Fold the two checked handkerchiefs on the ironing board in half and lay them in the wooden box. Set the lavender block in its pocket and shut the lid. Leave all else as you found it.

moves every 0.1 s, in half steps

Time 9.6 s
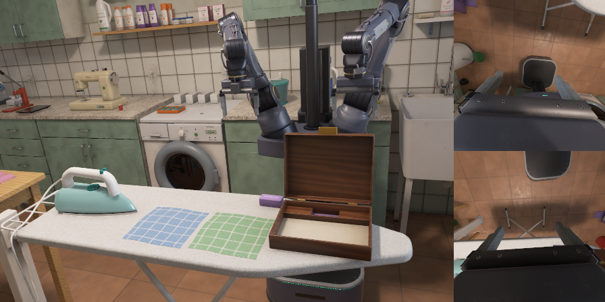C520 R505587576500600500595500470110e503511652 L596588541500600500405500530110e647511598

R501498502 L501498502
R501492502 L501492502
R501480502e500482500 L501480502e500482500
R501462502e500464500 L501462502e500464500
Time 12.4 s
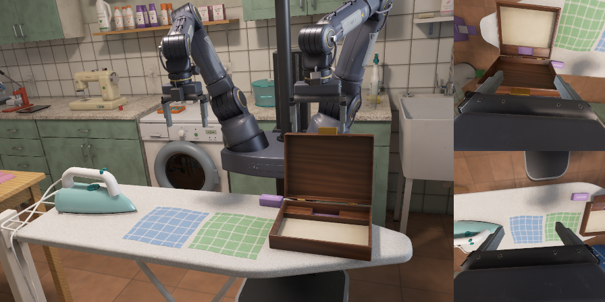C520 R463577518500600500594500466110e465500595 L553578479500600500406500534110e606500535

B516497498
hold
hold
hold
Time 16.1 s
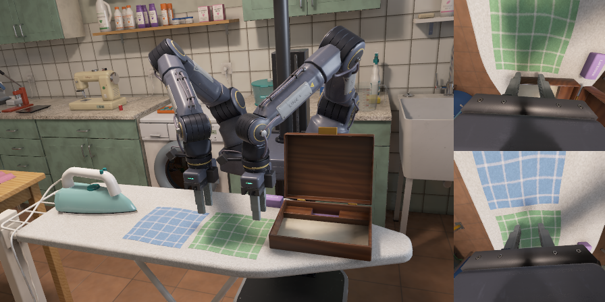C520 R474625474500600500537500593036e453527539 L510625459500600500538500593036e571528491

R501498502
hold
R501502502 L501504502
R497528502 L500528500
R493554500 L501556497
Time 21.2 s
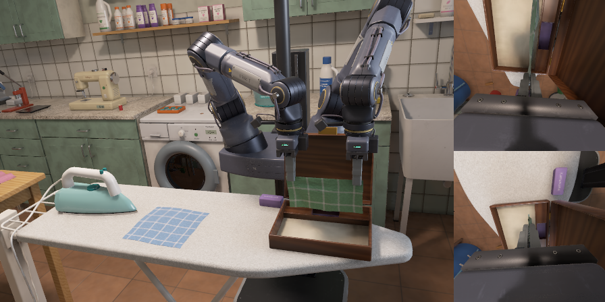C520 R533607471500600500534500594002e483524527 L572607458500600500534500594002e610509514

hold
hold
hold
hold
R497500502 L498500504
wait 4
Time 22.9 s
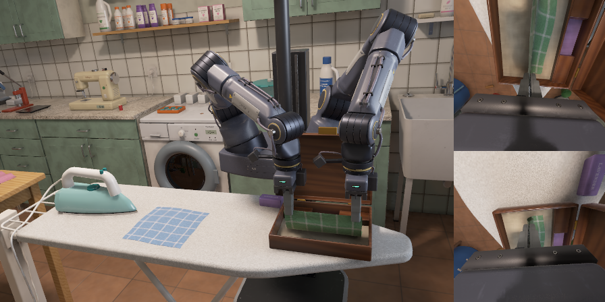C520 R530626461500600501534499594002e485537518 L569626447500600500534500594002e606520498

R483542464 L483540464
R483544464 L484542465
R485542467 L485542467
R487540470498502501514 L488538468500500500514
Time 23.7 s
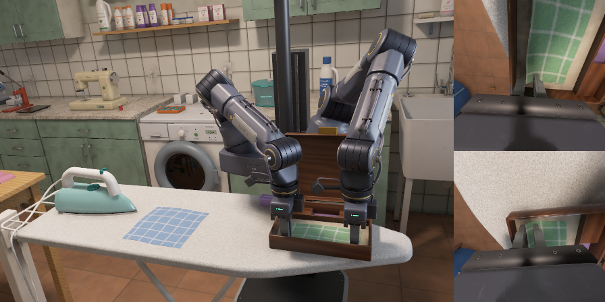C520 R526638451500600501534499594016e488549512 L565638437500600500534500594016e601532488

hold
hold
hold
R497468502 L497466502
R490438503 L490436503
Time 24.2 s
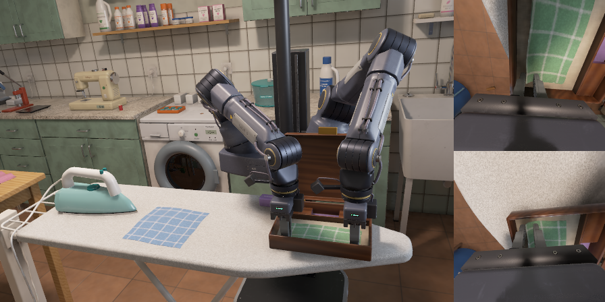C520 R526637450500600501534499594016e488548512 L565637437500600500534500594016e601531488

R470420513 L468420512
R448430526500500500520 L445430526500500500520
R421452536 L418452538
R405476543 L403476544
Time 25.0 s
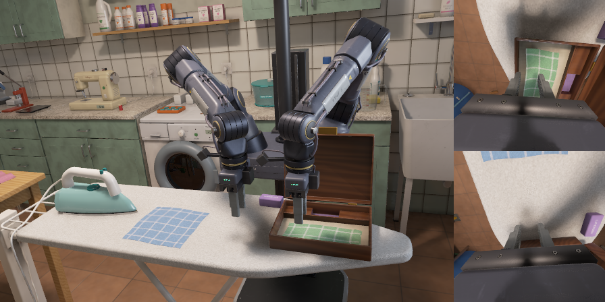C520 R494622463500600500535500594036e463531528 L532623449500600500535500594036e585524492

R396504548 L393502548
R393504547 L391502547
R392504549 L389504548
R393502548500502500500 L391504547500502500500
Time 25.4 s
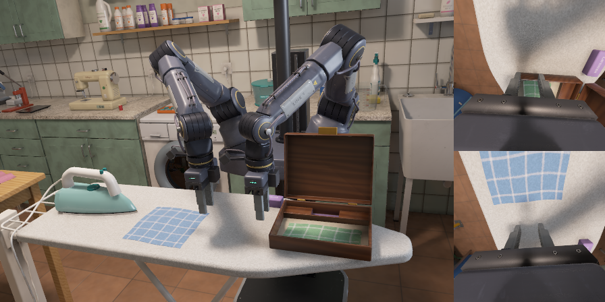C520 R475623471500600500536500593036e452527538 L512623457500600500536500593036e570527492

R395502546 L392504546
R396502548 L392502546
R394504549501502502500 L393502548
R398504547 L395502546498502501500
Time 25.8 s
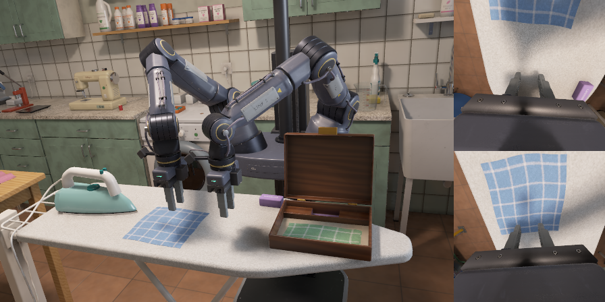C520 R453624480501600500537500593036e443526549 L490624466500600500536500593036e553533494

R395502546e461508544 L392504546
R400502543 L398504544
R418502538500502500500 L415502537501502502500
R439500530 L436500529
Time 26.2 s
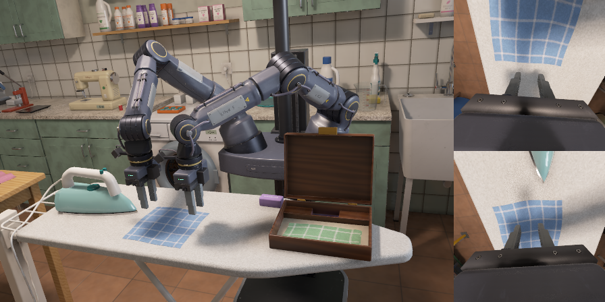C520 R432625489500600500537500593036e436527557 L468625474501600499537500593036e536542500

R468498517 L467500515
hold
R503498501 L503498501
hold
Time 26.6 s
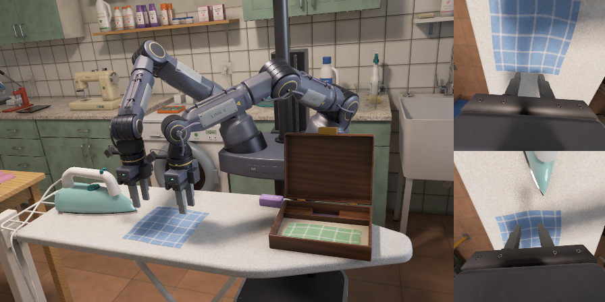C520 R425625492500600500538500592036e435527559 L461626477500600500538500592036e533545502

hold
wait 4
R504498500 L504498500
R506498499 L506498499
hold
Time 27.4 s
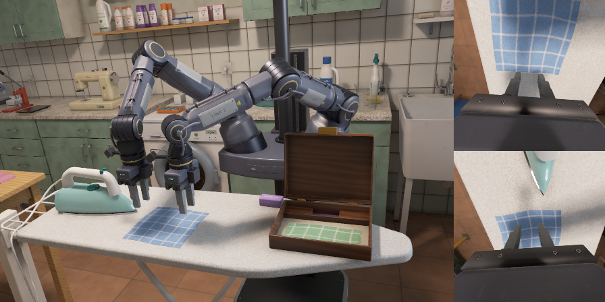C520 R426625491500600500538500592036e435527559 L461625477500600500538500592036e533545502

hold
R504498502
hold
R501506502 L503506501
R496530500 L504532500
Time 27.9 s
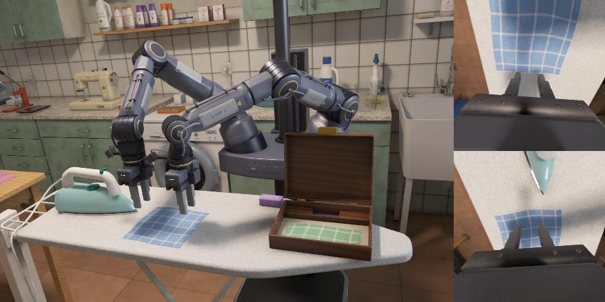C520 R426626491500600500538500592036e435527559 L461626477500600500538500592036e533545502

R491554501 L505556497500498500500
R491562501 L504562495
R494552501 L505550497
R499538503 L504538500
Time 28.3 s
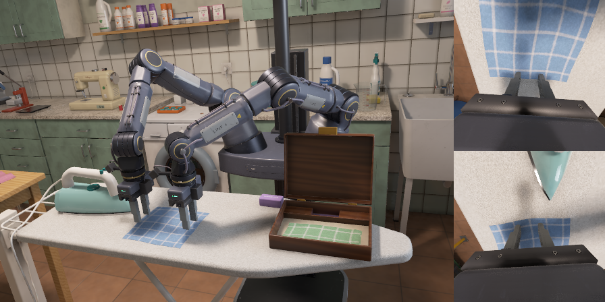C520 R424638491500600500538500592036e432533555 L462638476500600500537500593036e531550500

R501526502498498501491 L503528501500500500491
R501514502 L503514501
R501504502500500500482 L503504501500500500482
hold
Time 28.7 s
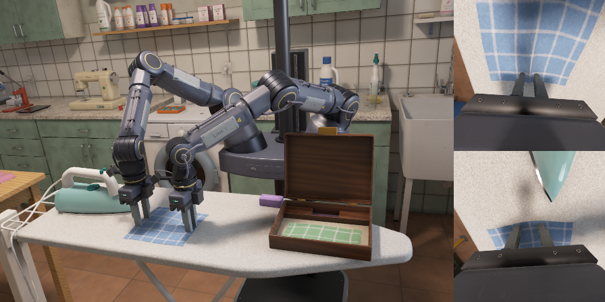C520 R424641491500600500538500593031e431535554 L462641476500600500537500593018e531552500

R501502502501500502490 L503502501500500500491
R501502502501500502490
R503504501500500500491 L503502501500500500495
R503502501500500500491 L503502501500500500495
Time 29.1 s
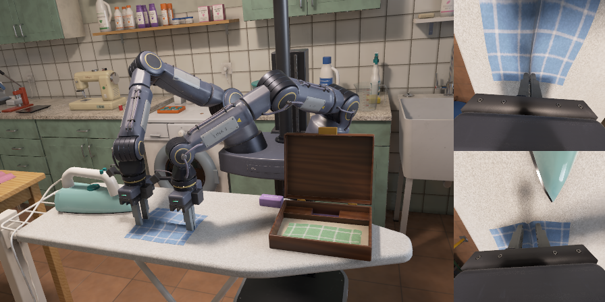C520 R423641491500600500538500593025e431535554 L462641476500600500537500593002e531552500

R502502503500500500490
R502502503500500500490
R504504502500500500495
hold
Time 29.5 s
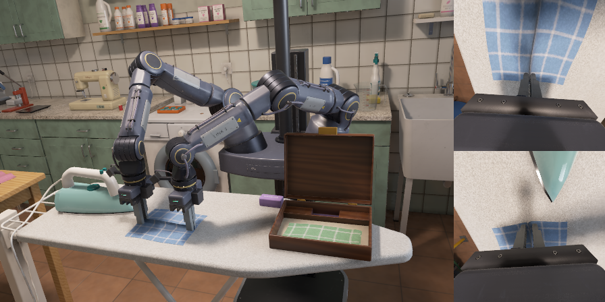C520 R424641491500600500537500593012e431535554 L462641476500600500537500593002e531552500

R504504502500500500494 L504504502
R502504503502500499492
R501504502500500500495
hold
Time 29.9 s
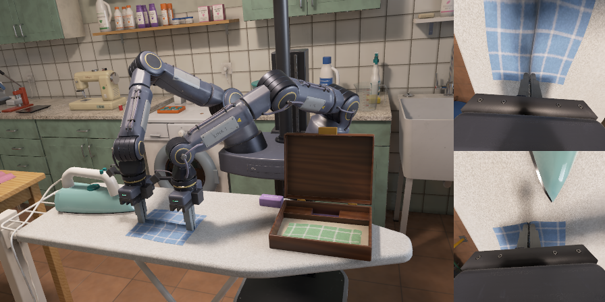C520 R424641491500600500537500593004e431535554 L462641476500600500537500593002e531552500

hold
hold
hold
hold
R503472501 L504472502e508490498
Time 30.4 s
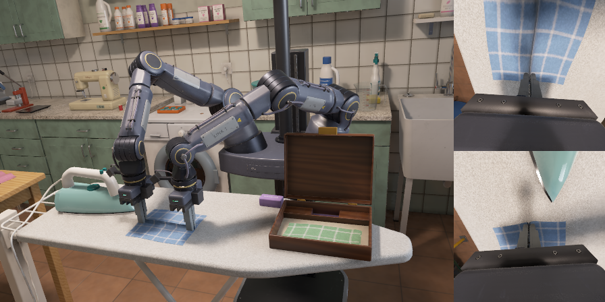C520 R424641491500600500537500593002e431535554 L462641476500600500537500593002e531552500

R504440502 L504438502e512474500
R505412501500500500500 L505410501e516460504
R513408502 L512408500
R526410496 L527412498
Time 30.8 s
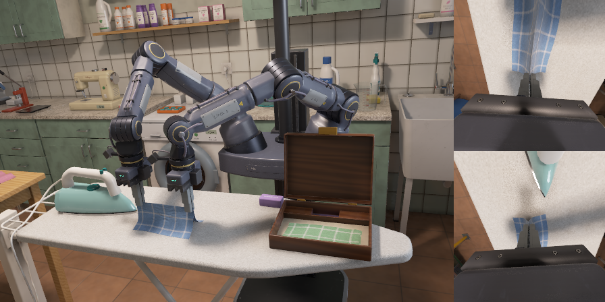C520 R424626491500600500537500593002e435528559 L463626476500600500537500593002e534545500

R544418492 L545418494
R570430488 L571430490
R590444483 L590444486
R603456481500498500500 L604458482500498500500
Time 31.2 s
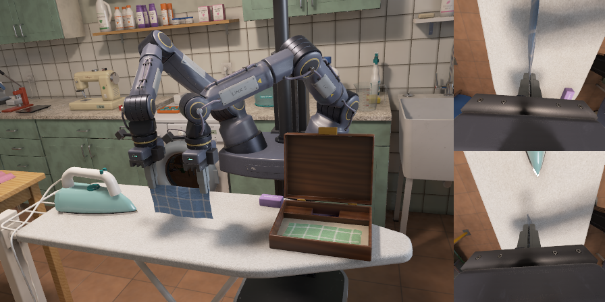C520 R439611489500600500537500593002e441520560 L478611473500600500537500593002e547531499

R604466480 L605466481
R607474480e524492478 L608474482
R610480481500498500500 L609478484
R610486481 L611486483499498498500
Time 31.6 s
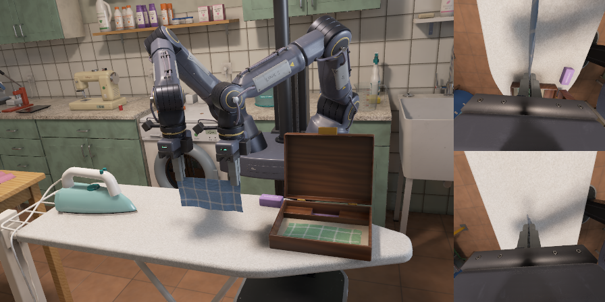C520 R461606485499600500536500593002e447517557 L499606470500600500536500593002e565521499

R612492480 L611492483
R612498480 L613498482
R608500482 L610500481
R608502482 L610502481
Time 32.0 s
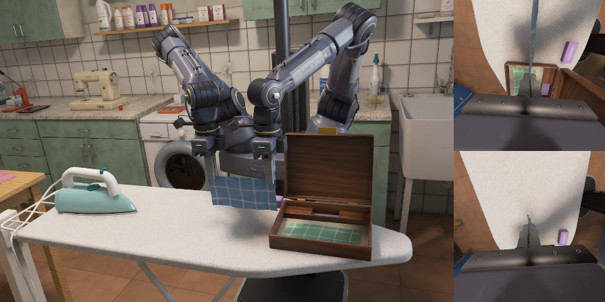C520 R483605481499600500536500593002e454517549 L522606466500600499536501593002e582514502

R607502480500498500500 L608502482500498500500
R607502480 L609502484
R610502481 L611502483
R610502481 L608502482
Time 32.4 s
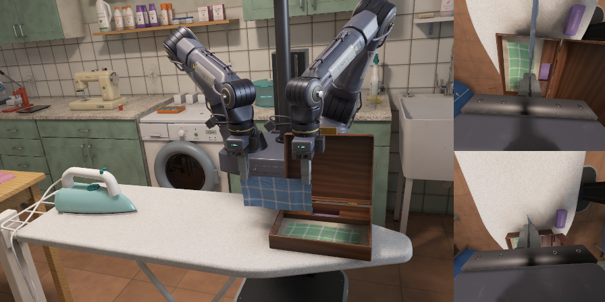C520 R503606477499600500535500594002e465519539 L542606463500600499535501594002e596511507

R605502481499498498500 L605500481
R607502480 L608500482502498499500
R604502482 L605500484
R590502486e554526461 L590502486
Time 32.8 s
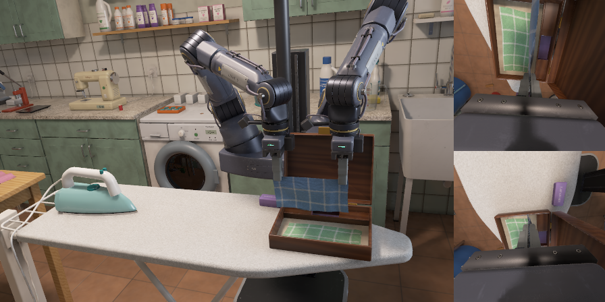C520 R527607473499600500534500594002e478522530 L566607459500600500534500594002e606509513

R566500489 L567500490499500498500
R534500494 L535498496
L512498500
R499500503
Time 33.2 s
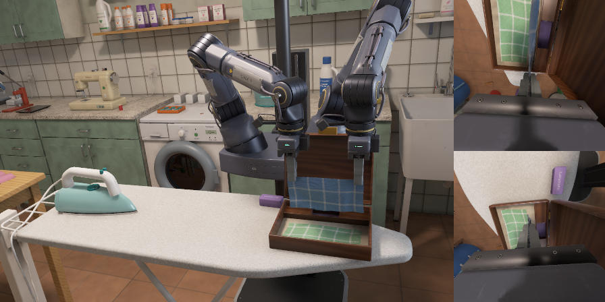C520 R534607472500600500535500594002e483525527 L573607458500600500534500594002e609509515

hold
R499498503 L499498503
hold
hold
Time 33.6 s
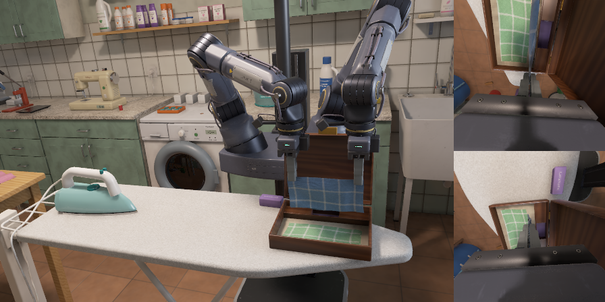C520 R534607472500600500534500594002e483525527 L573607458500600500534500594002e609509515

hold
hold
hold
R495500503 L496498505
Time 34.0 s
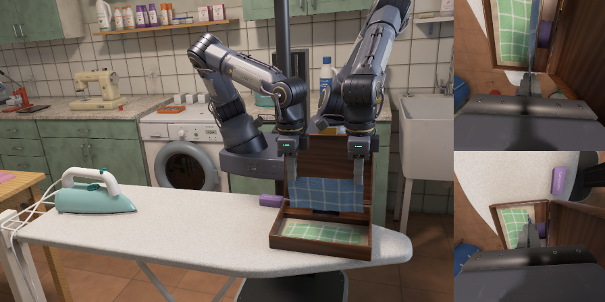C520 R534607472500600500534500594002e483525527 L573607458500600500534500594002e609509515

R493500504
hold
hold
hold
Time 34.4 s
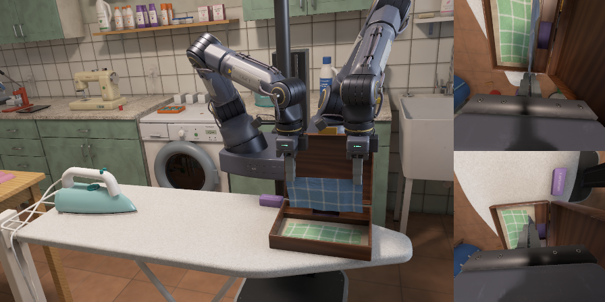C520 R533607472500600500534500594002e483525527 L573607458500600500534500594002e609509515

hold
hold
hold
R499526503 L498528501
R498554501 L497556499
